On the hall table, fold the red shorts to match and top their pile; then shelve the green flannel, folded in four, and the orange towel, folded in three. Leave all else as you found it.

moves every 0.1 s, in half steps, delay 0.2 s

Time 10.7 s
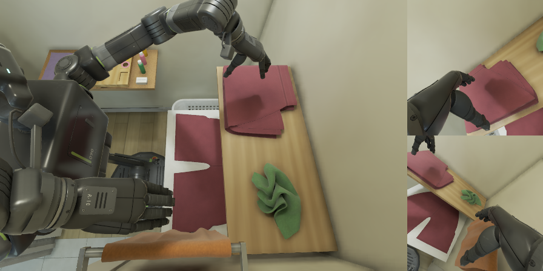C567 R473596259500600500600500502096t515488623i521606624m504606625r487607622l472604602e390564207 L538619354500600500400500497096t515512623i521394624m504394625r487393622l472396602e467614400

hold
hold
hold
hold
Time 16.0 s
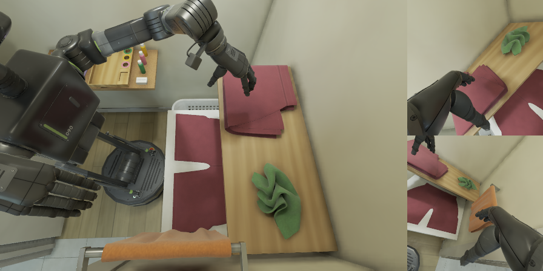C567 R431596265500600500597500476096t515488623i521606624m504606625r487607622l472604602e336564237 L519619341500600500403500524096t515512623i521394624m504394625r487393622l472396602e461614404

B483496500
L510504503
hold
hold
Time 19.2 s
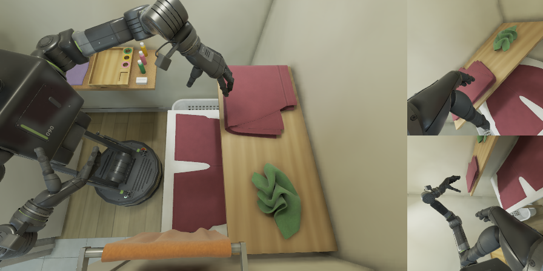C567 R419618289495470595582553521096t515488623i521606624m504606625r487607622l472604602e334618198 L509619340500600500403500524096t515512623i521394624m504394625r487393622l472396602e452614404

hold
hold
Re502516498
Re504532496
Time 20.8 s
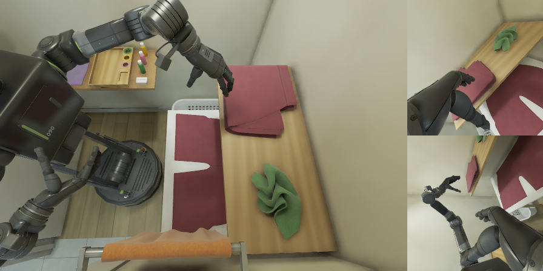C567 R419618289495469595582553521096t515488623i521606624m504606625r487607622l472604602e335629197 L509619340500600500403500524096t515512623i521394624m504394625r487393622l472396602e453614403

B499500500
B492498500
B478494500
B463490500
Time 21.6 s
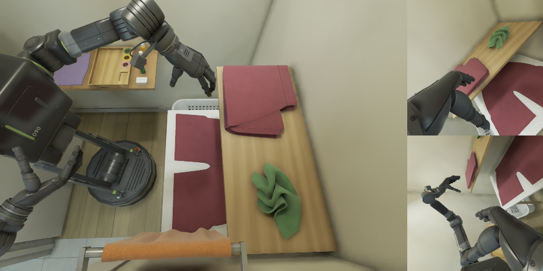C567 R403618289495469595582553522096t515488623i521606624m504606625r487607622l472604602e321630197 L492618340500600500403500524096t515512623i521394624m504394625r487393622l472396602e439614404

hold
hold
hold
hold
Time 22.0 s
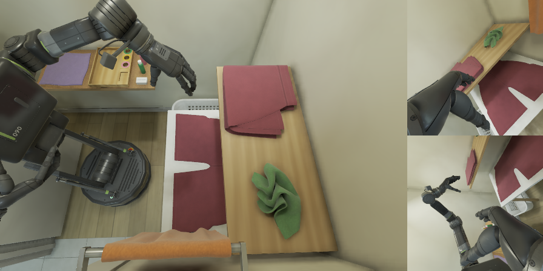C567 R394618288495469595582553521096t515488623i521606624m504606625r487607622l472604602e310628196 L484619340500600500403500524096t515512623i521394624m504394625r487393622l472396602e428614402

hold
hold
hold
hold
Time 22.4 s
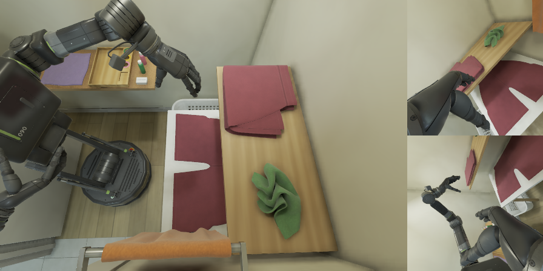C567 R395618288495469595582553522096t515488623i521606624m504606625r487607622l472604602e310629196 L484619340500600500403500524096t515512623i521394624m504394625r487393622l472396602e428614403

hold
hold
hold
R498498502
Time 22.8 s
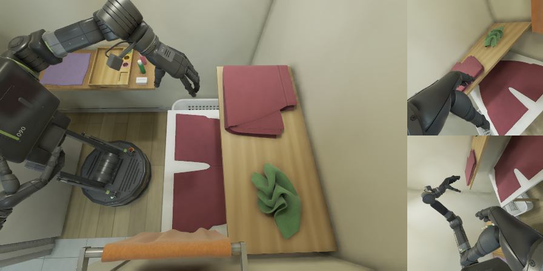C567 R395618288495469595582553521096t515488623i521606624m504606625r487607622l472604602e310629196 L484619340500600500403500524096t515512623i521394624m504394625r487393622l472396602e428614403

R502498498502502504500
R507500493507506507500
R513502489509508513500
R517504486514510517500
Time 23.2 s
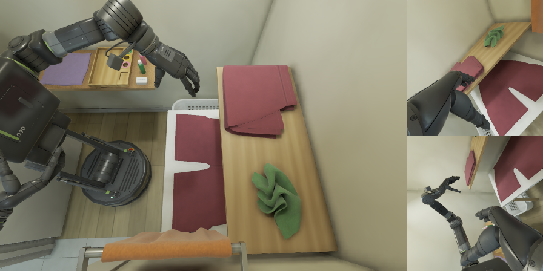C567 R395618288496468595581554521096t515488623i521606624m504606625r487607622l472604602e310629196 L484619340500600500403500524096t515512623i521394624m504394625r487393622l472396602e428614403

R522504480518512522500
R526506475523514526500
R529510471525516532500
R533512467530518535500
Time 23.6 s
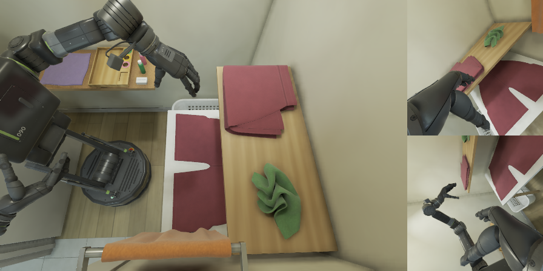C567 R400619283510457590574563522096t515488623i521606624m504606625r487607622l472604602e309633197 L484619340500600500403500524096t515512623i521394624m504394625r487393622l472396602e428614403

R536516460534520539500e492530505
R538520458540522540500e490536503
R540526456544522542500e494542505
R540532454548520544500e494542505
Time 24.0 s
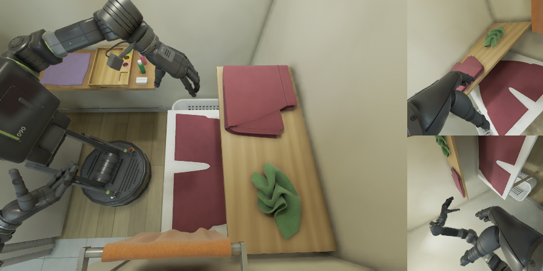C567 R409622274535443574559575530096t515488623i521606624m504606625r487607622l472604602e307639197 L484619340500600500403500524096t515512623i521394624m504394625r487393622l472396602e428614403

R538536452555520545500e493544507
R538544452559520547500e497542508
R536548454563520546500e499544510
R534554459567518548500e501546510
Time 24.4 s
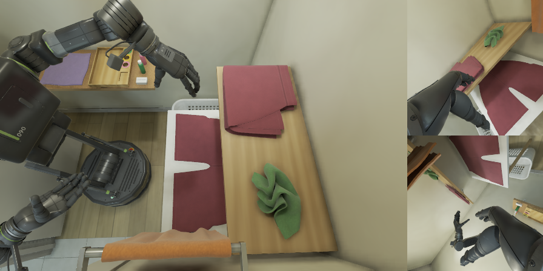C567 R417628264559436549543576548096t515488623i521606624m504606625r487607622l472604602e306645198 L484619340500600500403500524096t515512623i521394624m504394625r487393622l472396602e428614403

R533558465571516545500e503550512
R529562471575514545500e505548514
R528566475577514545500
R525568484578512543500
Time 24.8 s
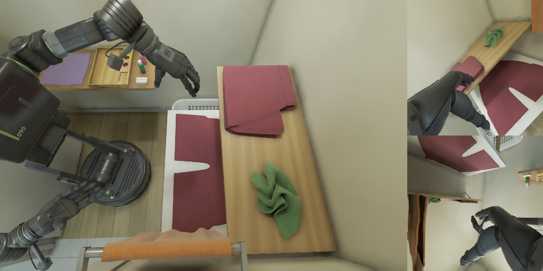C567 R425640254582444511529558576096t515488623i521606624m504606625r487607622l472604602e306655200 L484619340500600500403500524096t515512623i521394624m504394625r487393622l472396602e428614403

R522570494580510538500e512552517
R518570504580508536500
R517568512584508536500e516548519
R516564521584506534500e520546522
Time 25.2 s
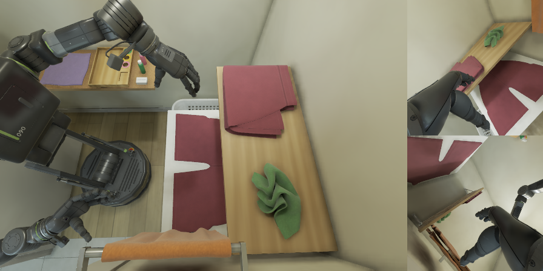C567 R430655250594472481525518595096t515488623i521606624m504606625r487607622l472604602e308665203 L484619340500600500403500524096t515512623i521394624m504394625r487393622l472396602e428614403

R515560529579504531500e520544522
R513554535575502527500e522540522
R510548541575502523500e522538520
R508544545572500521500e524536522
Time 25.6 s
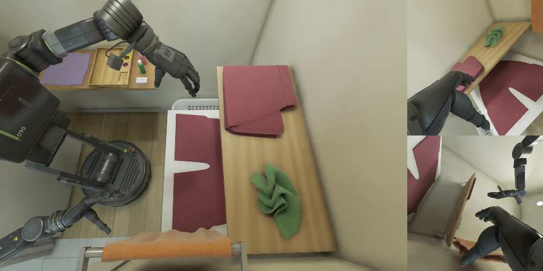C567 R434670254595508471530469590096t515488623i521606624m504606625r487607622l472604602e312675208 L484619340500600500403500524096t515512623i521394624m504394625r487393622l472396602e428614403

R507536550568500520500e524532520
R507530550564498518500e524530522
R505526550562498516500e524528522
R505522548558498515500e522526520
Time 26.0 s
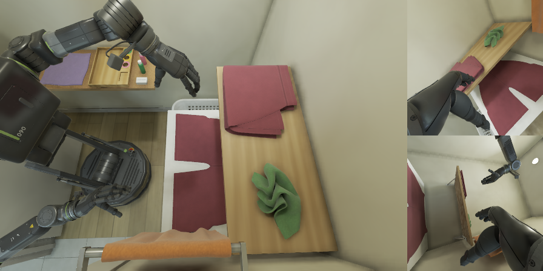C567 R436679263592534481538435566096t515488623i521606624m504606625r487607622l472604602e316682212 L484619340500600500403500524096t515512623i521394624m504394625r487393622l472396602e428614403

R503518548553498513500e522522518
R502512544547498512500e522518516
R502508540541498508500e519516514
R501506536537498506500e517514514
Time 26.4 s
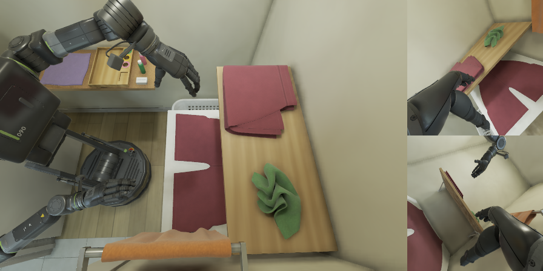C567 R437685273588547499544418537096t515488623i521606624m504606625r487607622l472604602e321688216 L484619340500600500403500524096t515512623i521394624m504394625r487393622l472396602e428614403

R499506532531498507500e513512513
R499502526525498506500e511510511
R498500520518498504500e509506507
R499500514514498503500e508504503
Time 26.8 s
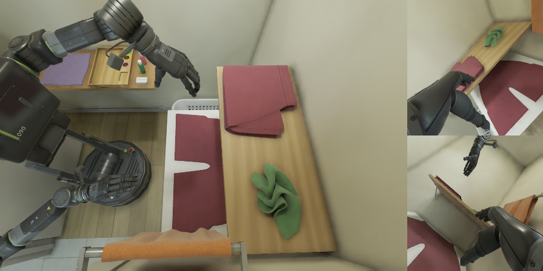C567 R437686281585550513548414515096t515488623i521606624m504606625r487607622l472604602e325691220 L484619340500600500403500524096t515512623i521394624m504394625r487393622l472396602e428614403

R499498508e504502502
R498498504e502502502
hold
hold
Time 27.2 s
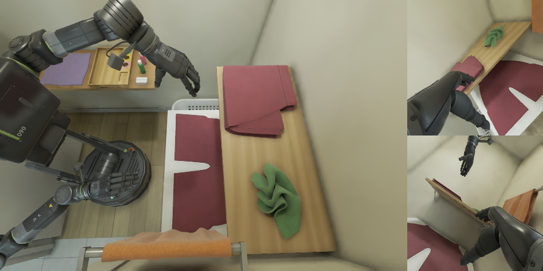C567 R437687283585550517549414510096t515488623i521606624m504606625r487607622l472604602e326692220 L484619340500600500403500524096t515512623i521394624m504394625r487393622l472396602e428614403

hold
hold
hold
R496496500
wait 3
R499500508500496502500t500505501i500495501m500494500r500495500l500496502 L500504502500502500500t500495501i500505501m500506500r500506500l500504502
R497500514498494504500t500511501i500489501m500489500r500489500l500492504 L501510506502506500500t500489501i500511501m500511500r500511500l500508504
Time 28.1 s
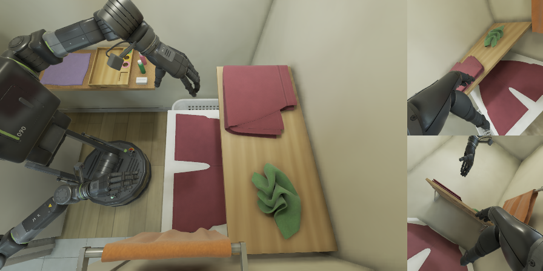C567 R437686283585550517549414510096t515488623i521606624m504606625r487607622l472604602e326692220 L484619340500600500403500524096t515512623i521394624m504394625r487393622l472396602e428614403

R496500522495488507500t500511501i500488501m500488500r500488500l500492504 L503520508502510498500t500489501i500512501m500512500r500512500l500508504
R495498529493484509500t500512500i500488500m500488500r500488500 L505526510502512498500t500488500i500512500m500512500r500512500
R492500537491480513500t500512500i500489500m500488500r500488500l501494503 L509534511504514498500t500488500i500511500m500512500r500512500l501506503
R490500541491478515500t500512500i500489500m500488500r500488500l501490503 L509538515504516498500t500488500i500511500m500512500r500512500l501510503
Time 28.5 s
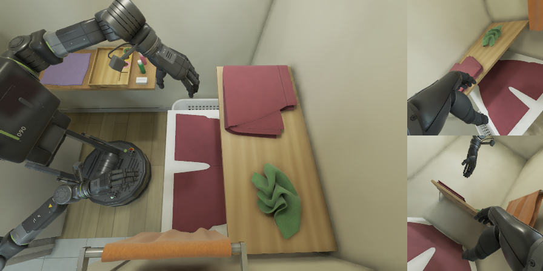C567 R436687287581554522552416516077t515500624i521592626m504593625r488593622l472596606e329689217 L485623341501600501404500529077t515500624i521408626m504407625r488407622l472404606e428617405

R490502545492476517500t500512500i500489500m500488500r500488500l500489502 L510544515504518498500t500488500i500511500m500512500r500512500l500511502
R490502545490476517500t500505500i500498500m500499500r500495500l500491501 L509544515504518498500t500495500i500502500m500501500r500505500l500509501
R488502545490476517500t501517498i500492499m500497499r500496500l500493500 L509542513504518498500t501483498i500508499m500503499r500504500l500507500
R486500544490476517500t500501500i500497500m500497500r500498500l500498500 L509544513504520498500t500499500i500503500m500503500r500502500l500502500
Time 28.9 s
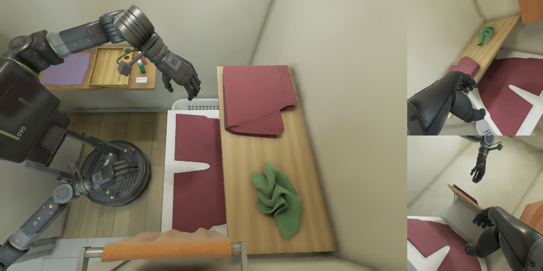C567 R435688295572563529557422528052t515513624i521580626m504580625r488580622l473585609e336683213 L487630343502600504408501539052t515487624i521420626m504420625r488420622l473415609e428621408

R486500546492474517500t500506500i500495500m500496500l500497500 L509542513504520498500t500494500i500505500m500504500l500503500
R486502546491474515500t499495500i500501500 L507544511506518497500t499505500i500499500
R486502546489476515500t500497500m500499500 L507542511506518497500t500503500m500501500
R486502546490476517500t500497500e564442498 L507544511504518496500t500503500
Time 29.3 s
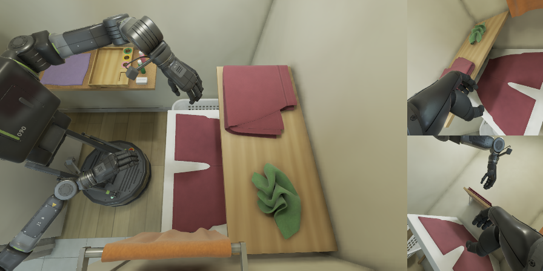C567 R432689306557574536559433545042t515520624i521576625m504578625r488578622l472580609e349672210 L490641346505600507415501552042t515480624i521424625m504422625r488422622l473420609e427629413

R486500546490476517500e566436502 L509544513504518498500
R484502546492476517500 L509544513504518498500
R484502546489474515500 L507544511504518498500
R484502546489474515500 L505546510504518496500
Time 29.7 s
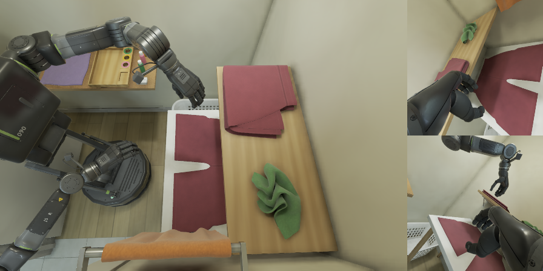C567 R429690315542582539557443559045t515517624i521577625m504577625r488578622l472579609e362660210 L492650349508599509422500563045t515483624i521423625m504423625r488422622l472421609e426633416

R484500546487476511500 L505544510504518496500e492518517
R480502546485476509500 L507544509503518494500
R478502546483476508500 L507544511503518494500
R478502546482476506500 L505546512503520494500
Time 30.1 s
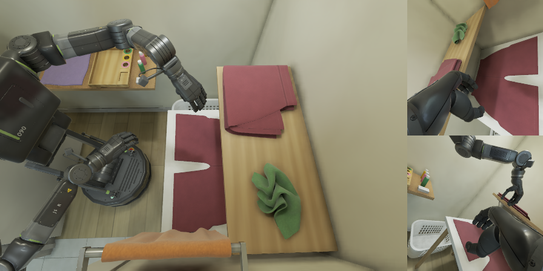C567 R426691323529588538552452571045t515517624i521577625m504577625r488578622l472579609e372651213 L494658350511599510430500571045t515483624i521423625m504423625r488422622l472421609e425637418

R478502546482476506500 L505546510503518494500
R476502546482476506500 L507546509503518494500
R477502548480476506500 L507546509505518493500
R475502549480476506500 L505546510505518493500
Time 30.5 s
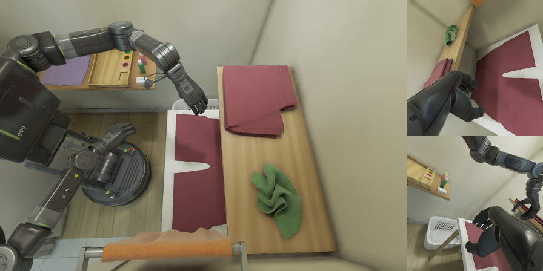C567 R421693332519593531540464584045t515517624i521577625m504577625r488578622l472579609e384638222 L496668353517598511439501580045t515483624i521423625m504423625r488422622l472421609e423642421

R472502547482476506500 L505546508503518494500
R472502545482476506500 L505546508503518494500
R470502547482476506500 L505546508503518494500
R470504545482476506500e514390627 L503544508503518494500
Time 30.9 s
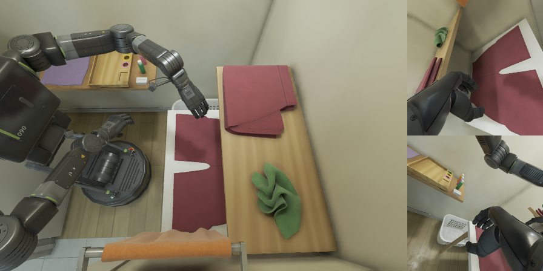C567 R416694342511597521526477594045t515517624i521577625m504577625r488578622l472579609e394622236 L498678355522597511450501587045t515483624i521423625m504423625r488422622l472421609e422646423

R473504535486480505500e502414608 L503536506503514494500
R482500524490488503500e496440581 L502526504502510496500
R486500519492492503500e500478546 L500520502502508496500
R486500517492490503500e509514515 L500518500502508496500
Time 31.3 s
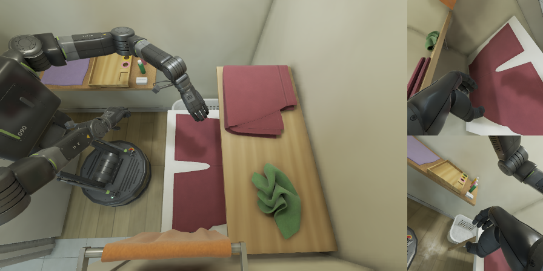C567 R411695350504599510512489599045t515517624i521577625m504577625r488578622l472579609e397600262 L499687357528595511461501592045t515483624i521423625m504423625r488422622l472421609e420651424

R482502520492488503500e516538498 L500522500504510496500
R480500526490486503500 L502528502504510498500
R479502528490486503500 L502528504502510498500
R482500524492488503500e517546506 L501522506502510496500
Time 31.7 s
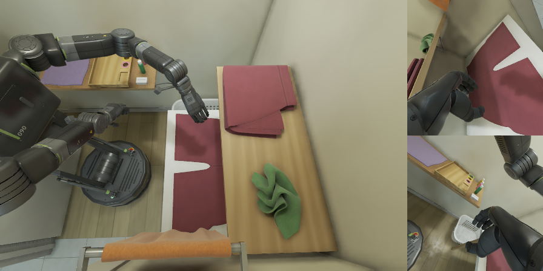C567 R408696354502600505504495600045t515517624i521577625m504577625r488578622l472579609e399604265 L500692357531595511467500594045t515483624i521423625m504423625r488422622l472421609e420653423

R487500515494492503500e512536501 L498512502
Re506520501 L498504500
L498500496
hold
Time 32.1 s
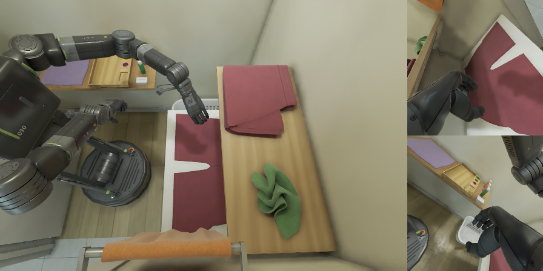C567 R406696358500600500498500600045t515517624i521577625m504577625r488578622l472579609e402610266 L501696358533594510471500596045t515483624i521423625m504423625r488422622l472421609e419655424

L498496498
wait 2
L496496498
R496498498 L496494498
L496494498
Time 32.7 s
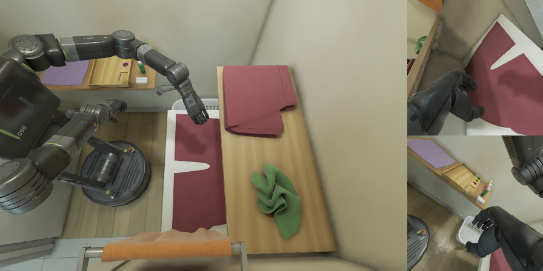C567 R406696358500600500498500600045t515517624i521577625m504577625r488578622l472579609e401610266 L501696358533594510471500596045t515483624i521423625m504423625r488422622l472421609e419655423

hold
hold
hold
Re505526485
Re509558473
